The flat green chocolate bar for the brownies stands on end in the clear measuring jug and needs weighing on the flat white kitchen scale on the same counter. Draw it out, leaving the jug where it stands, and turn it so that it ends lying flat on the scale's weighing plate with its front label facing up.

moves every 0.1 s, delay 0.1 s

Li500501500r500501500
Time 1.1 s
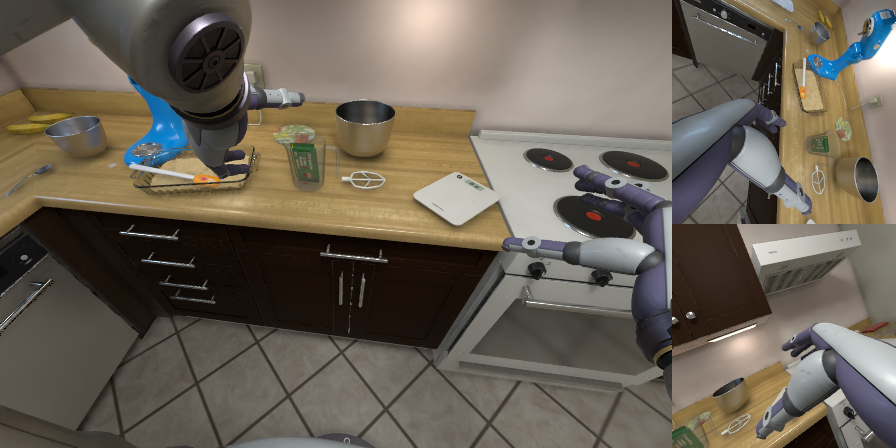C544 R567557312462535586577459550106t516488636i528615637m506616638r482616634 L475544344541544580580441492106t517512636i528385637m506384638r482384634

L500500502500501501500t500494501i499506501m500506500r501506500
L500501504500502503500t500489501i499511501m500512500r501512500
L500503509500503505500t500488501i499513500m500512500r501512500
L501505515500505508500t500488500i499511500m500512500r501512500
L501506521500508511500t500489500i499510500m500512500r501512500
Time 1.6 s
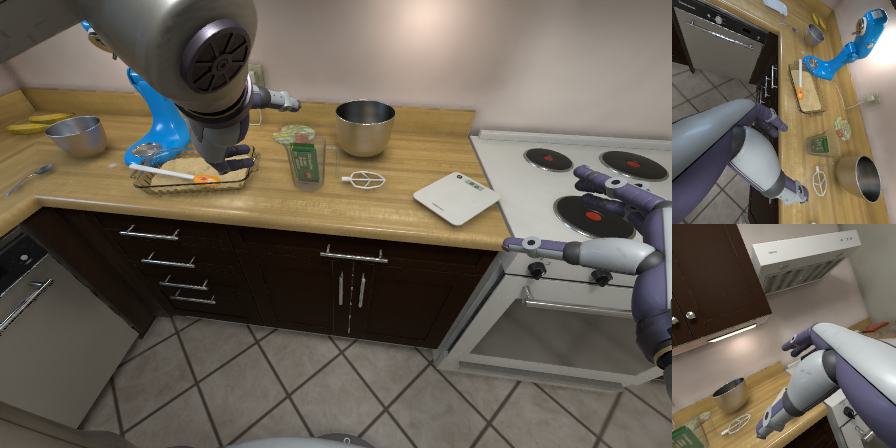C544 R567557312462535586577459550106t516488636i528615637m506616638r482616634 L475545346541547578583445489087t517500637i527398638m506396638r483396634

L501506523500509514500t500489500i499512500m500512500r501512500
L501507525500510515500t500489500i499511500m500512500r501512500
L502508526500510515500t499500500i500499500m500501500r500505500
L502507526501509514500t500492499i500503499m500503499r500504500
L502507526501509514500t500499500i500504500m500503500r500502500
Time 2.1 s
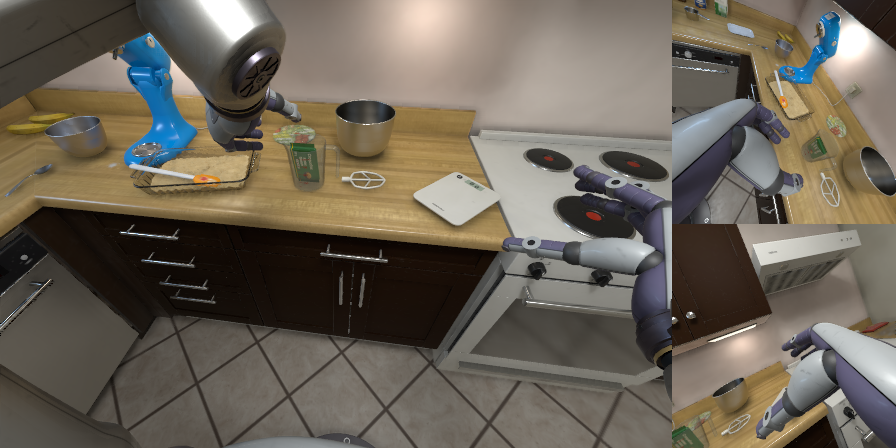C544 R567557312462535586577459550106t516488636i528615637m506616638r482616634 L476549361541559570591471471061t516487637i526409638m506410638r485412634

L501507525500510514500t500496500i500505500m500505500
L502507525500510515500t500494500i500503500m500502500
L502507525501510515500t501482498i499509499m500504499
L502507525501510515500t500497500i500503500m500502500
L502508525500509514500t500505500i500498500m500500501
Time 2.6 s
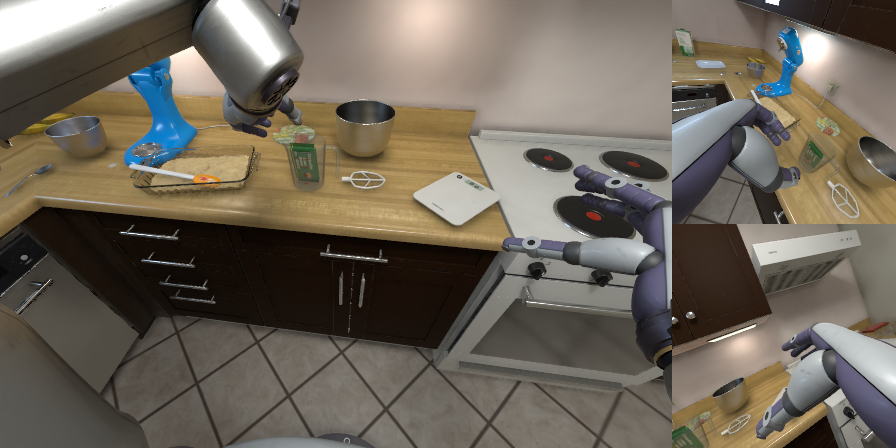C544 R567557312462535586577459550106t516488636i528615637m506616638r482616634 L477554374536569563589496454039t517473636i525420638m506416637r485414634

L503508526500509515500m500498501
L502507526501510515500m500499500
L502507525501510514500
L502508525500510514500
L503507525500510514500
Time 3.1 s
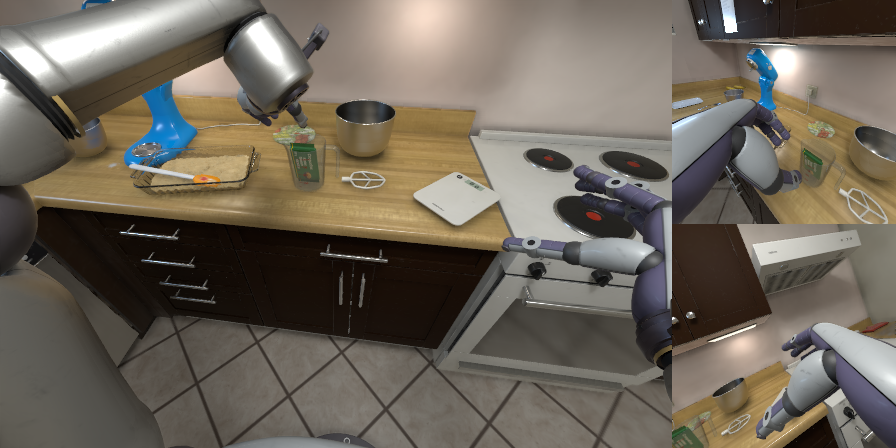C544 R567557312462535586577459550106t516488636i528615637m505616638r482616634 L478558387528577557578517440051t517482637i526415638m506415638r485414634

L503507525501509514500
L503508525501509515500
L502508525501510515500
L503508525500510514500
L503508524500510514500
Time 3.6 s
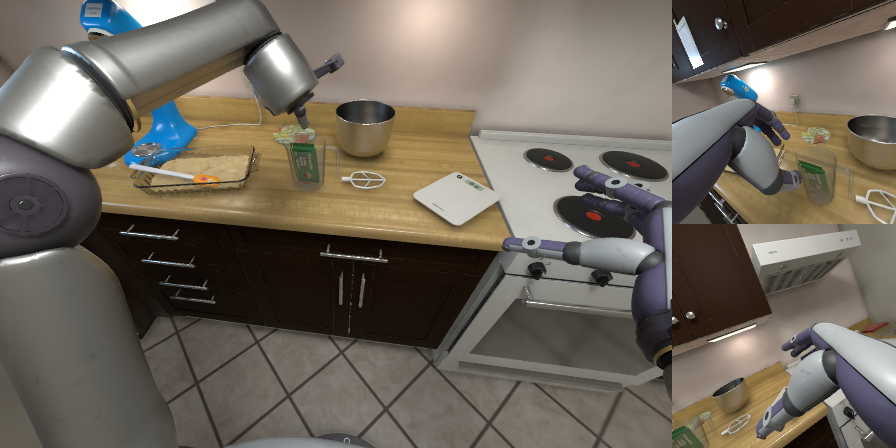C544 R567557312462535586577459550106t516488636i528615637m505616638r482616634 L479563402514584553555538426051t517482637i526415638m505415638r485414634

L503509524501510514500
L502509522501509515500
L502510520500509515500
L503511518500510514500
L502513518501510514500
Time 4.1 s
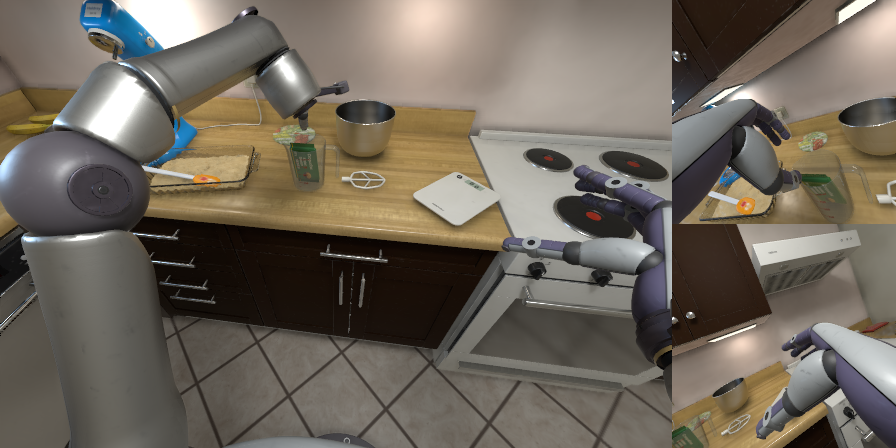C544 R567557312462535586577459550106t516488636i528615637m505616638r482616634 L480569413500586552528549418051t517482637i526415638m506415638r485414634

L502513516501510514500
L502513516500510514500
L502512516500510514500
L503513516500510515500
L502512515501509514500
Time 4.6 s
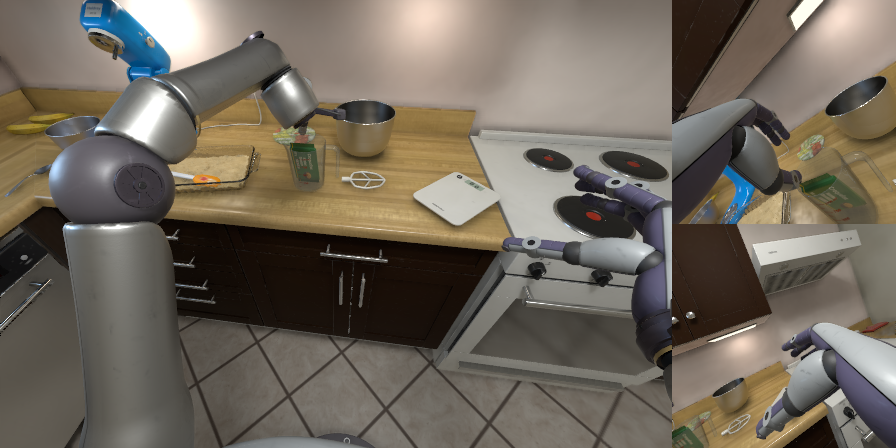C544 R567557312462535586577459550106t516488636i528615637m505616638r482616634 L480576422487584553497553415051t517482637i526415638m505415638r485414634

L502511513501508511500
L501508509500506508500
L501506506500504506500
L500502503500502503500
hold
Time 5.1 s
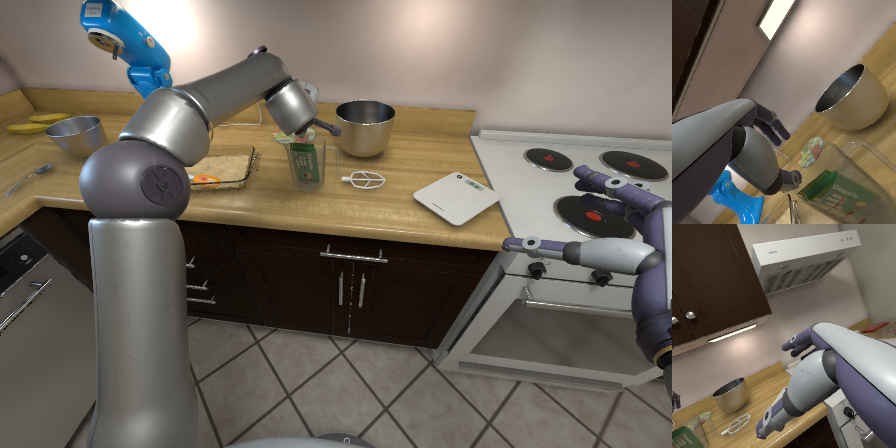C544 R567557312462535586577459550106t516488636i528615637m505616638r482616634 L481579427480581555481552417051t517482637i526415638m505415638r485414634

hold
L500502500t500499500r500501500
L499512499496500501500t500495500i500505500m500505500r500505500
L498522497491501501500
L499523499490501501500t500495500i500505500m500505500r500505500
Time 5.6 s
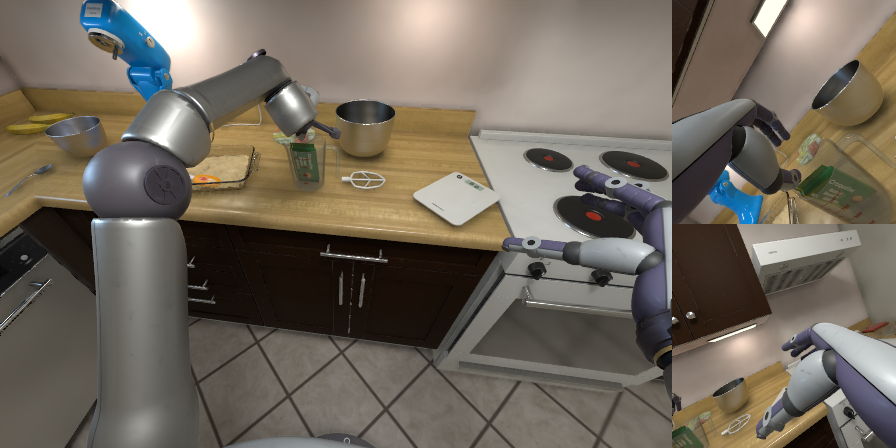C544 R567557312462535586576459550106t516488636i528615637m505616638r482616634 L480584426480584550481547414044t517479637i525418638m506419638r485417634

L500519502491500501500t500496500i500505500m500505500r500506500
L501515506493500501500i500504500m500505500r500505500
L501511509494500501500t500497500i500505500m500505500r500506500
L501511513495500500500t500496500i500504500m500505500r500506500
L502512516497500500500i500504500m500505500r500506500
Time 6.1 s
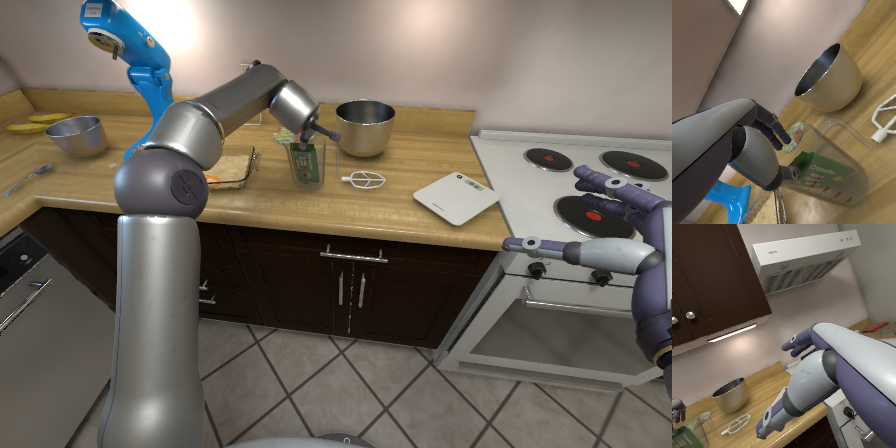C544 R567557312462535586577459550106t516488636i528615637m506616638r482616634 L481593429479590538480534408032t517474637i525425638m506426638r486426634

L502516514t500496500i500504500m500505500r500506500
L502518509t500501500i500504500m500505500r500506500
L500512505i500504500m500505500r500506500
Li500504500m500505500r500506500
Li500504500m500505500r500506500
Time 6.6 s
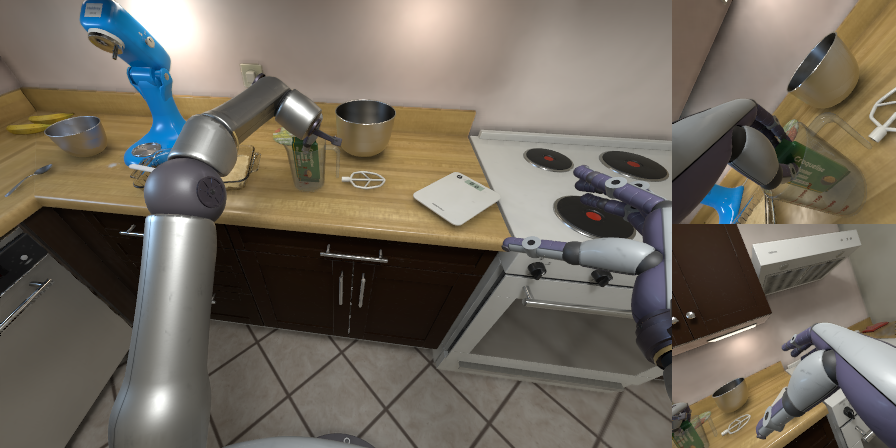C544 R567557312462535586576459550106t516488636i528615637m505616638r482616634 L481599434478590537480533408024t516472637i524431638m506433638r487435634

L500500500i500505500m500505500r501506500
Li500505500m500505500r501506500
Li500505500m500505500
Li500505500m500505500
Li500505500
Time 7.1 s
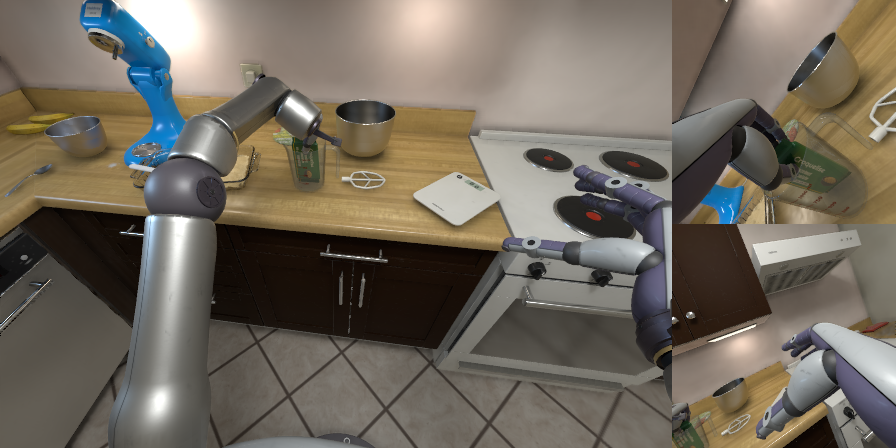C544 R567557312462535586576459550106t516488636i528615637m505616638r482616634 L481599434478590538480534408016t516473637i523439638m505442638r488443634

Li500505500
Lt500494500i500501500
Lt501487498i500504498m500503499
Lt502480496i499508497m500505498
Lt502479494i499511495m500507496r500504500
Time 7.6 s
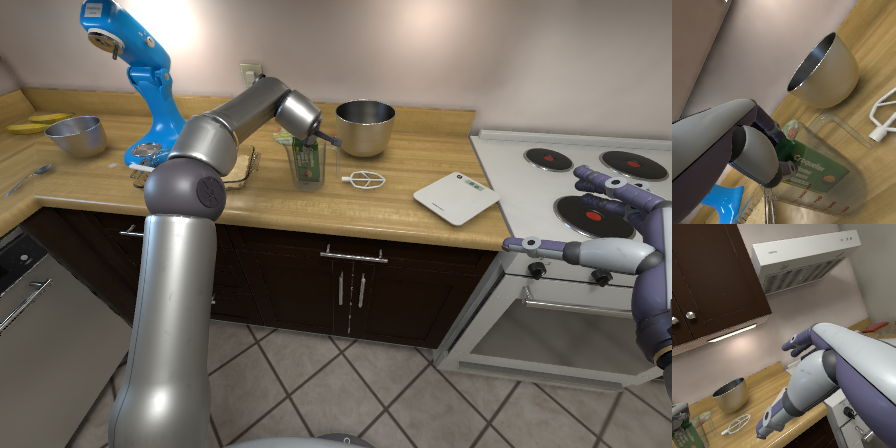C544 R567557312462535586576459550106t516488636i528615637m506616638r482616634 L481599434478590538480534408009t517468637i523443638m506444638r488443634

Lt501481494m500508496
R499500501 L500497499t501480494i499513495m500510496
R497500503 L500493498501500500500r500504498
R491502508501501500500 L499483496503500500500m500508496
R483504516503502501500 L499473493505500499500
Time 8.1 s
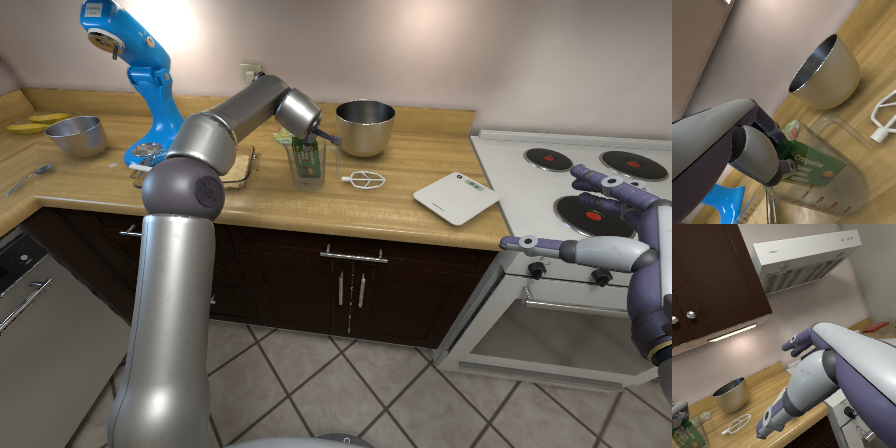C544 R565558314463534586577459549106t516488636i528615637m505616638r482616634 L481596433478589539480535409006t517468637i523444638m505446638r488447634

R474506524504502502500 L499464490507500499500
R468507529505503502500 L499459489508500499500t500478493i499511495r500501500
R463508533505503502500 L498456489509500499500
R462508534506503502500 L498456489509500499500
R463508534506503502500 L499458488508500499500
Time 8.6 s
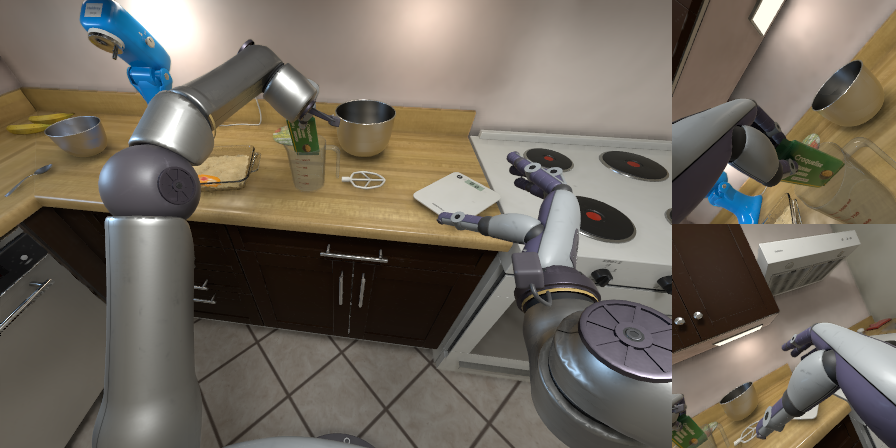C544 R549561330466525590580458542106t516488636i528615637m505616638r482616634 L480573428480583553481549415006t517468637i523444638m505446638r488447634

R463508534506503502500 L499461488506499498500
R463508534505503502500 L500468486503498496500
R462509535505503502500 L500478485498497494500
R463509534506503502500 L501487483494496492500
R463509535506503502500 L501494483490495490500
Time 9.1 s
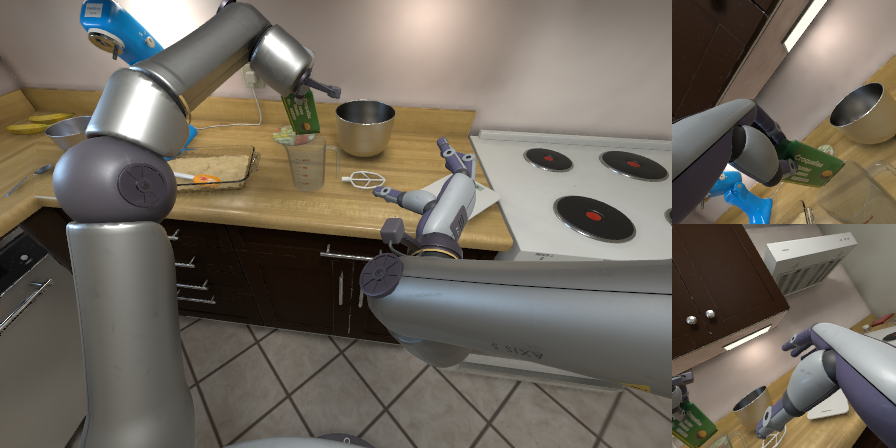C544 R529564349470515594584457533106t516488636i528615637m506616638r482616634 L480559420485584553489552415006t517468637i523444638m505446638r488447634

R463508534506503502500 L501496482488495489500
R463508535505503502500 L501498482487495489500
R464508533505503502500 L502498481488495490500
R464508534505502502500 L502498482488495490500
R464508533506502501500 L501498482488495490500
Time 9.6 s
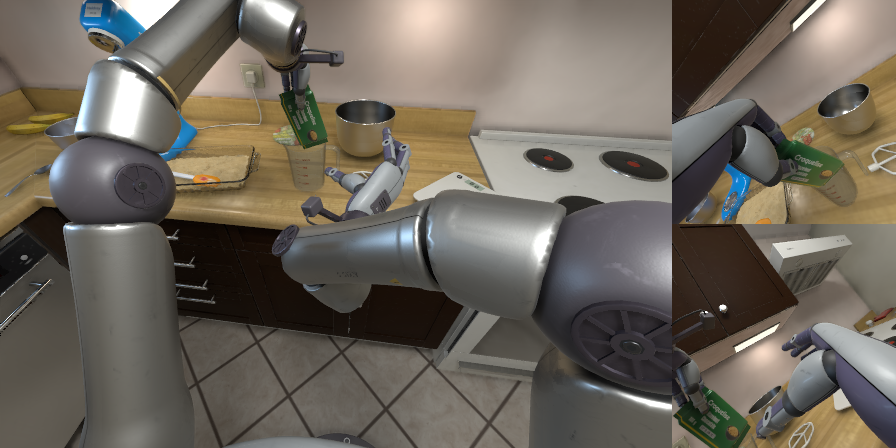C544 R509568368475504597587458524106t516488636i528615637m505616638r482616634 L482558409499595532506532405006t517468637i523444637m506446638r488447634

R464508534506503501500 L501499482488495489500t499478493
R466507532505503502500 L501499484490496491500
R468507529504502502500 L501499488491497493500
R475505522504501501500 L501500492494498495500
R484504515503501501500 L500501496
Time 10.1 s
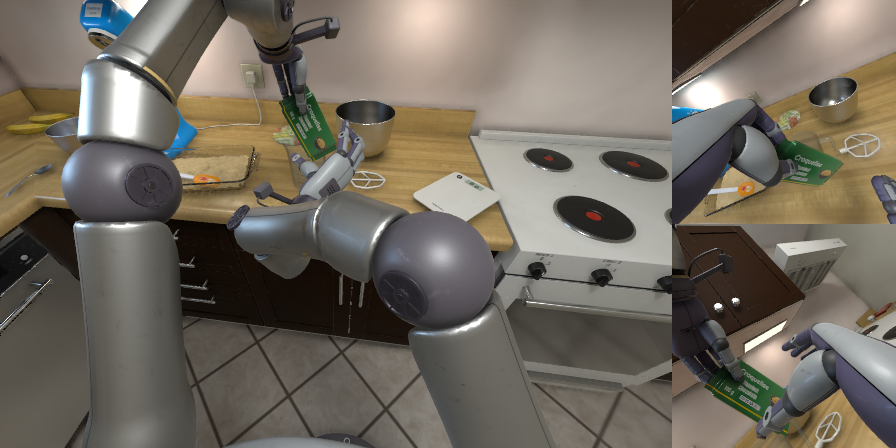C544 R491571384480495598589458516106t516488636i528615637m506616638r482616634 L483558401512598516516513402006t517468637i523444637m506446638r488447634

R492502507 L500499498499499499500
R497500502
L500500500
R500500500
hold
R499498505499498500500t500505501i500495501m500495500r500495500
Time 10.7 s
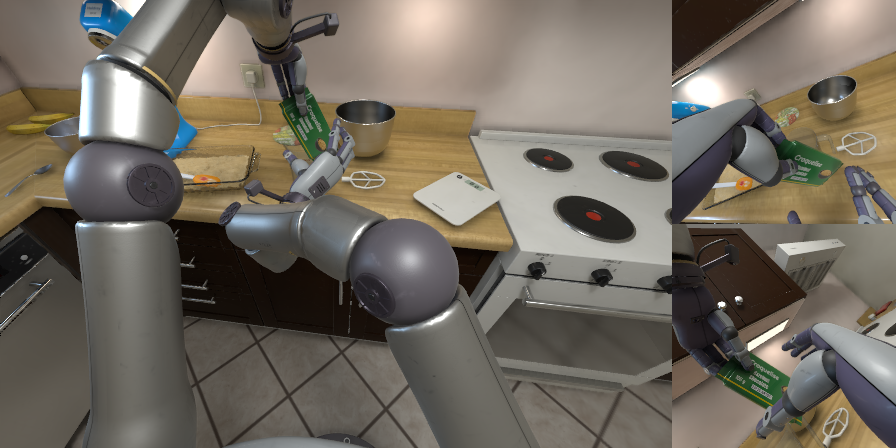C544 R489571386480493598590458515106t516488636i528615637m505616638r482616634 L483557400513598515517512402006t517468637i523444637m505446638r488447634

R498495511497495501500
R498494515496494501500t500504501i499494500m500495500r500495500
R498494517496494501500t500506500i500496500m500495500r500495500
R498495517497495500500i500496500m500495500r500495500
R497498514i500495500m500495500r500495500
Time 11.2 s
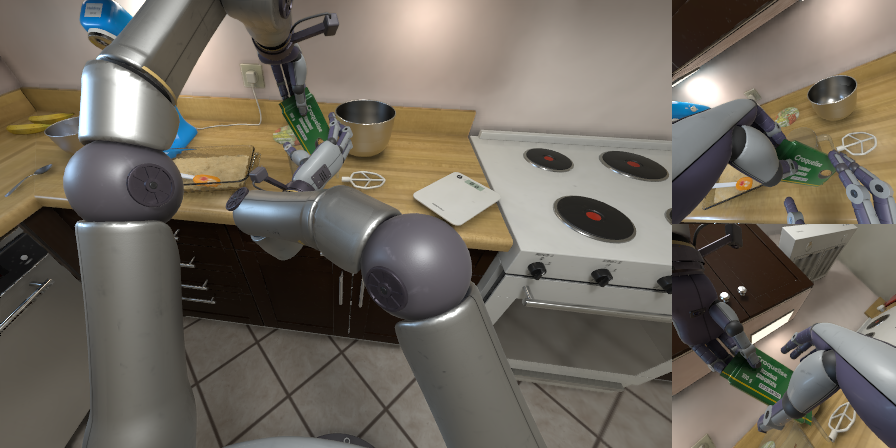C544 R488569393473498596589461524098t517494637i528608638m506610638r483609634 L483557401513598515517512402006t517468637i523444637m505446638r488447634

R496500511t500504500m500495500r500495500 Lt498478493i499510496
R497500507t500505500i500496500m500495500r500495500
R499500504t500505500i500496500m500495500r500495500
Rt500505500i500496500m500495500r500495500
Rt500505500i500496500m500495500r500495500
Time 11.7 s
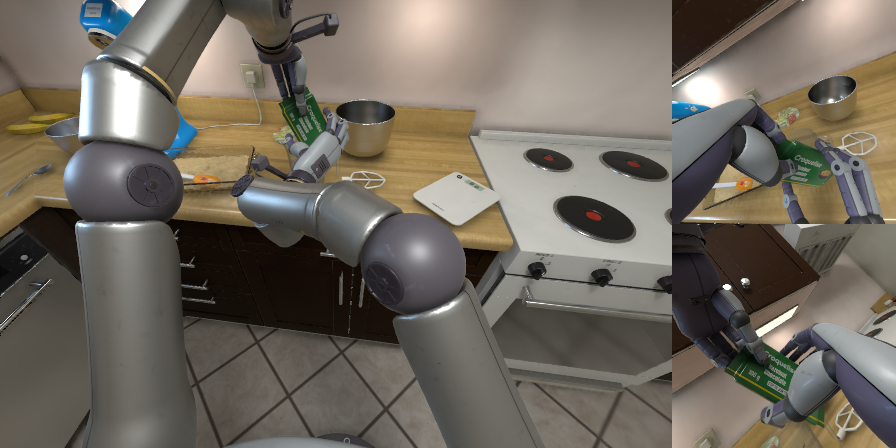C544 R486569398471499596588461527081t517503637i527600638m506601638r484601634 L483557401513598515517512402006t517468637i523444638m505446638r488447634

Rt500505500i500496500m500495500r500495500
Rt500505500i500496500m500495500r500495500
Rt500504500i500496500m500495500r500495500
Rt500502500i500499500m500499500r500499500
Rt500508500i500497500m500499500r500499500
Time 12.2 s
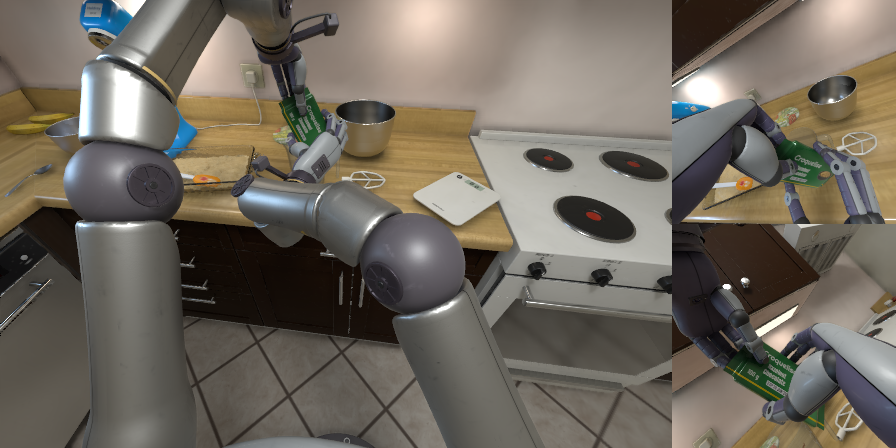C544 R486569398471499596588461527073t517507637i527596638m505595638r484595634 L483557400513598515517512402006t517468637i523444638m506446638r488447634

Rt500515499i500494500m500497499r500499500
Rt500516499i500493500m500496499r500498500
Rt500516499i499491500m500494499 Lt498480494i499510496
Lt499490497i500505498m500503498r500501500
L499499500t500501500i500499500m500499500r500499500
R501501500 L498495500
R502503500 L496490499t500501500i500498500m500498500r500498500
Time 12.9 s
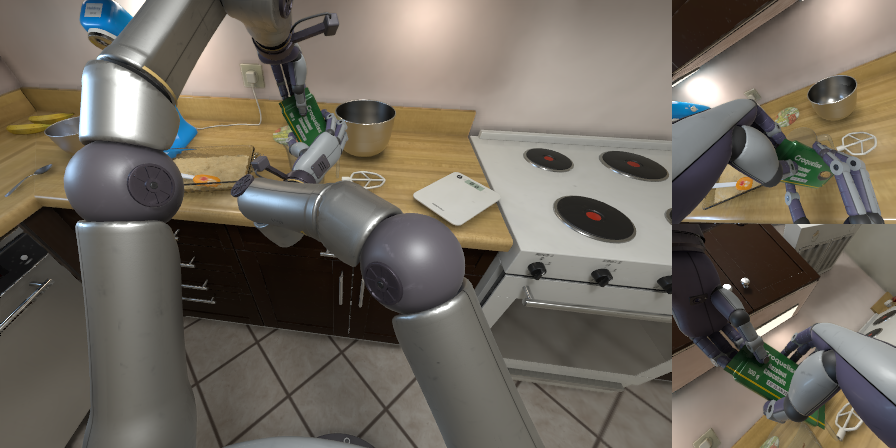C544 R486569398471499596588461527070t517509637i527596638m506596638r484596634 L483557400513598515517512402009t517470637i523443638m505445638r488447634

R505507501499500500500 L493486497t500501500i500498500m500498500r500497500
R509510502498500500500 L491484494t500503500i500497500m500497500r500496500
R518512503495500499500 L488485487t500506500i501488500m500487500r499491499
R529515504490500498500 L486488478t500510500m500480501r498480500
R538516505486500497500 L484491470t500512500i501486500m500479500r498475501
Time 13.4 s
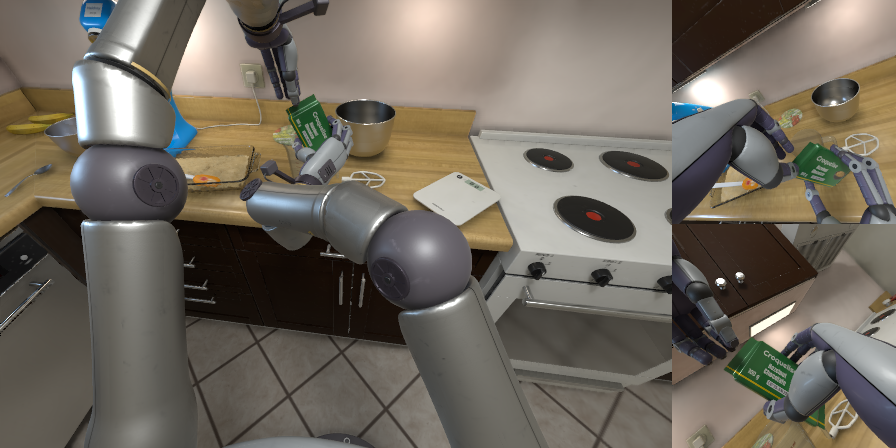C544 R491574399471503596588461528070t517509637i527596638m505596638r484596634 L479550397513598515517512402018t517473637i523437638m506439638r488441634

R544518506484500496500 L484495466t500508499i501486500m500487499r498483500
R547519506482501495500 L482495464t500502500m500494499r499492499
R546518506482501496500 L483496465t500498500
R547518507482500496500 L485496469t500496500m500499500r500499500
R547519507483500496500 L488497475
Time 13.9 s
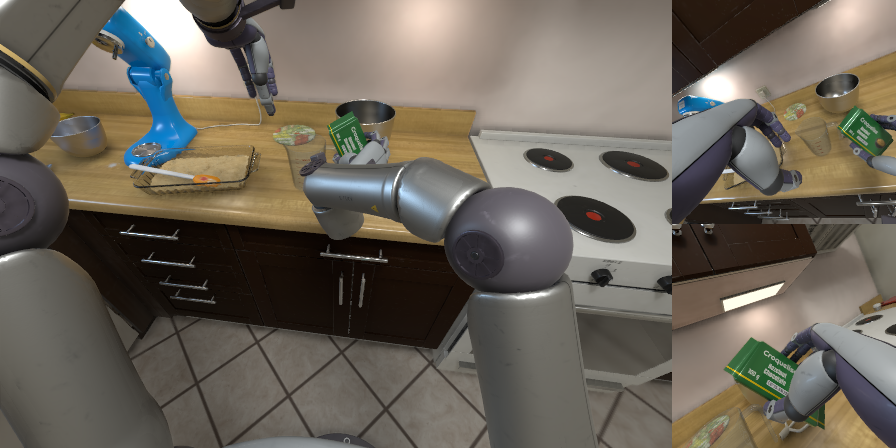C544 R517586402473536589585466539070t517509637i527596638m505596638r484596634 L469547378513598515518513402047t517482637i525418638m505418638r485418633

R546519507483500496500 L492498485
R546519507482500495500 L496499493
R547519508482501495500 L500500498
R546519507483501496500
R546520507483500496500
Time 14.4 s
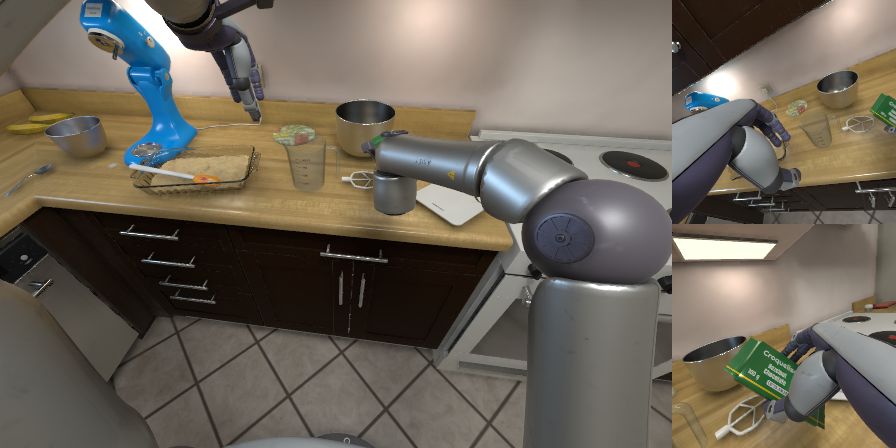C544 R540597405478562575583472548070t517509637i527596638m505596638r484596634 L466546372513598515518513402045t517480637i525418638m506418638r485417634

R546520508482500496500
R546520508482500495500
R545520508483499495500
R545521507483499496500
R545521507483500496500
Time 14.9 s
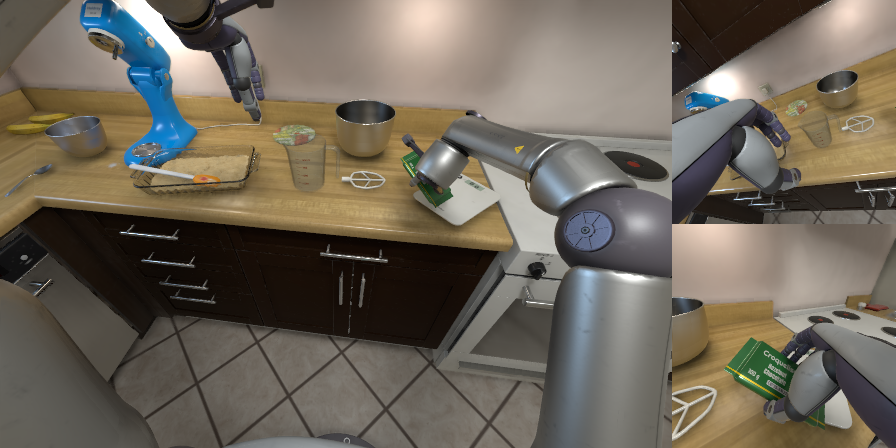C544 R568610408484586548582484555070t517509637i527596638m506596638r484596634 L466546372513598515517513402045t517480637i525418638m506418638r485417634

R540521507483500495500
R532521507483500495500
R522519505484500496500
R513517504485500496500
R505512502489500497500
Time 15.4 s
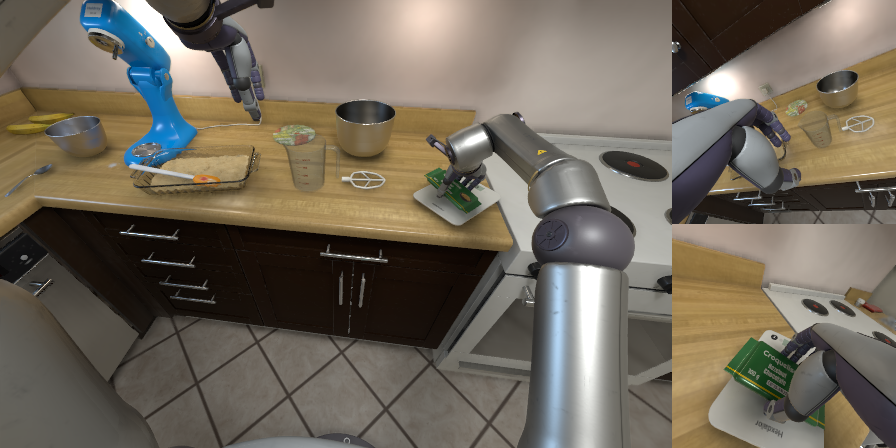C544 R586621410492598519582496558070t517509637i527596638m506596638r484596634 L466546372513598515517513402045t517480637i525418638m505418638r485417634

R502510501493500498500
R501506500
R500504501
hold
hold
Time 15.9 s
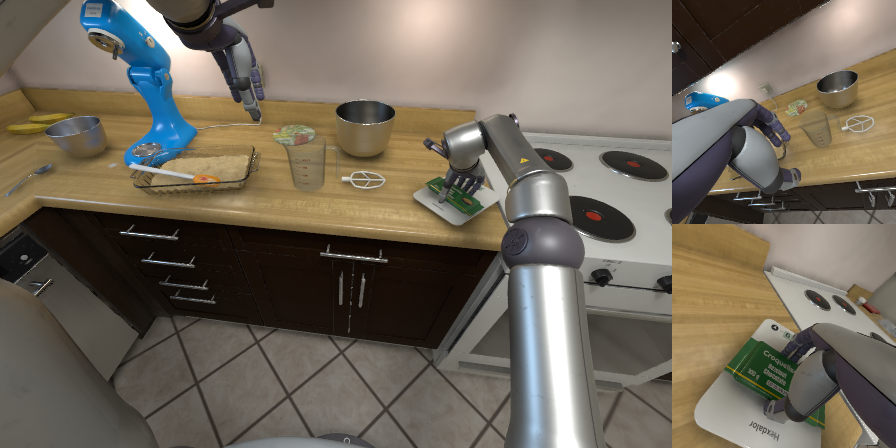C544 R587625411494599510582499558070t517509637i527595638m506595637r484596634 L466546372513598515517512402045t517480637i525418638m506418638r485417634

Rt501515500
Rt500507500i500496500m500498500r500499500
R499501500t500501500i500501500m500501500r500501500
R499500500t500499500
R500499500t500499500i500502500m500502500r500502500
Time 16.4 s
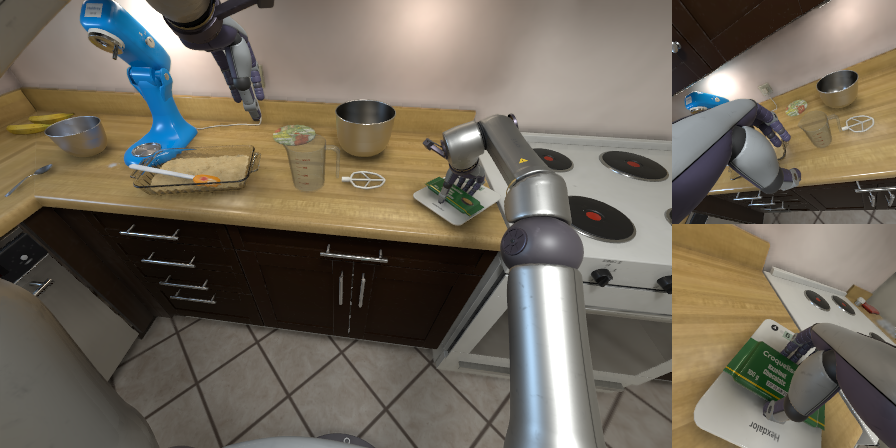C544 R587625411495599510582498558072t517507637i527596638m505595637r484596634 L466546372513598515517512402045t517480637i525418638m506418638r485417634

R500493500t500498500i500502500m500502500r500503500
R500486499t500497500i500503500m500504500r500504500
R499477496502500500500t500491500i501508500m500509500r499509500
R499472492505500499500t500489500i501510500m500510500r499510500
R497467483508500499500t500492500i501507500
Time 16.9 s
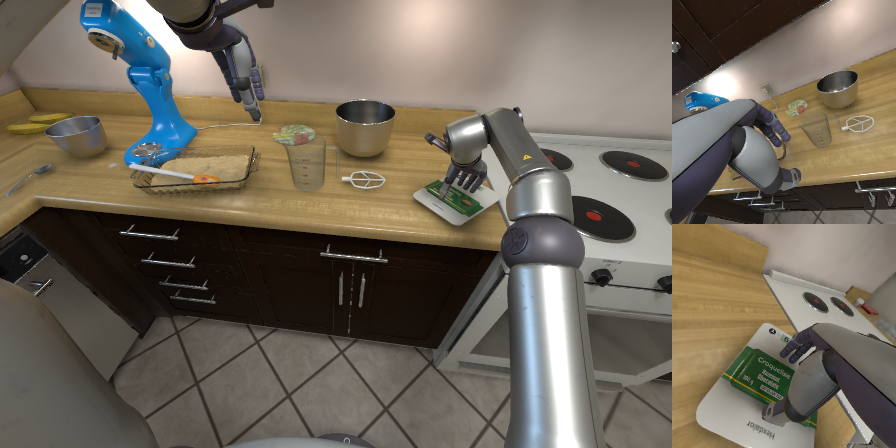C544 R587619410494599511582498558082t517503637i527601638m505601637r484602634 L466546372513598515517512402045t517480637i525418638m506418638r485417634

R495465475509500498500
R495463470510500498500m500501501
R495466471510500498500
R497473476508500499500
R497481483505500499500
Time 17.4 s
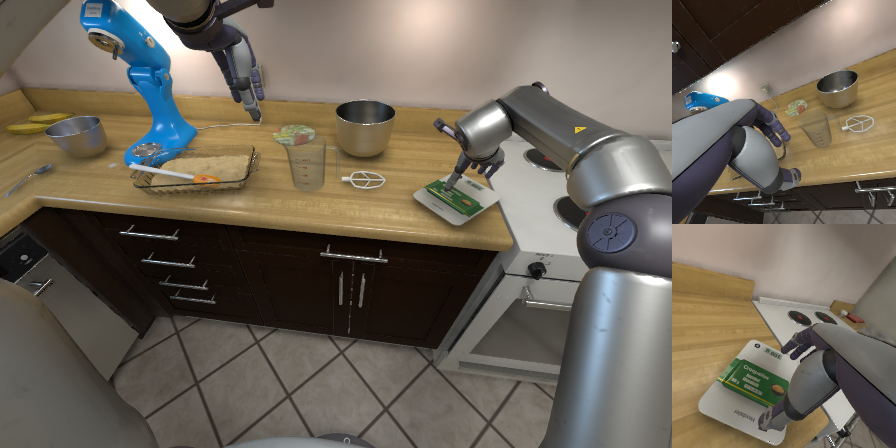C544 R584599396498595530581484556097t517494637i528608638m506608638r483609634 L466546372513598515517512402045t517480637i525418638m505418638r485417634

R498490491
R499497497
R500501500500500500500
hold
hold
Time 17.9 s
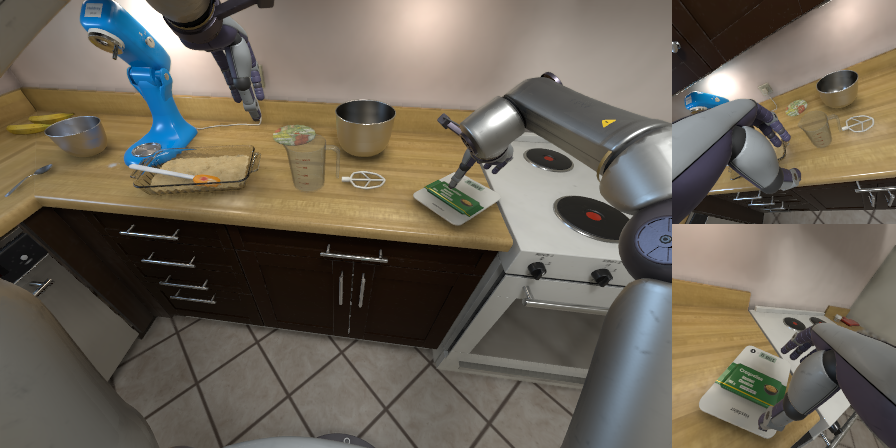C544 R584596393499594533581482556097t517494637i528608638m506608638r483609634 L466546372513598515517512402045t517480637i525418638m506418638r485417634

R500500500
hold
hold
hold
hold
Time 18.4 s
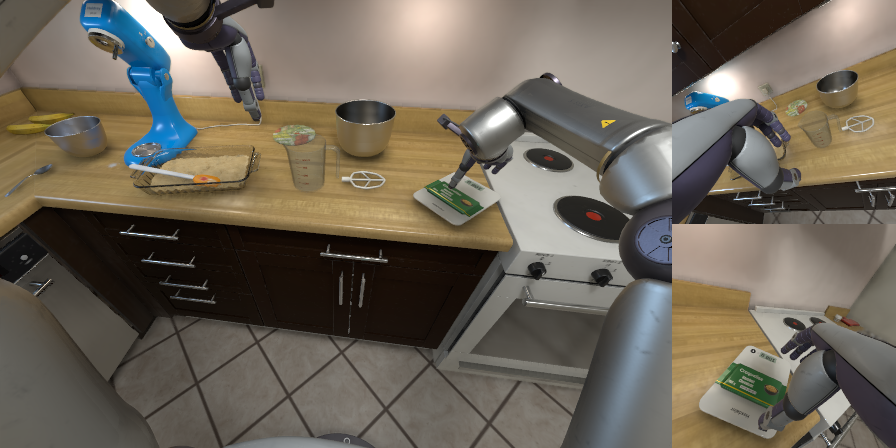C544 R584596393499594533581482556097t517494637i528608638m506608638r483609634 L466546372513598515517512402045t517480637i525418638m505418638r485417634

hold
hold
hold
hold
hold
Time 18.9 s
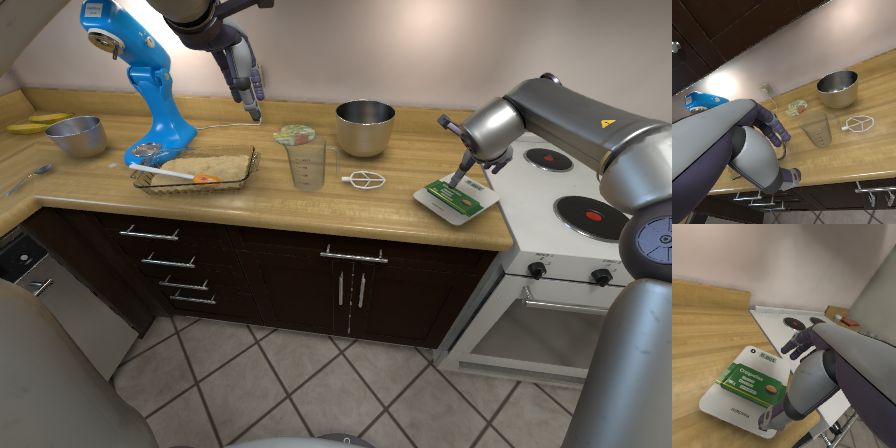C544 R584596393499594533581482556097t517494637i528608638m505608638r483609634 L466546372513598515517512402045t517480637i525418638m505418638r485417634

done
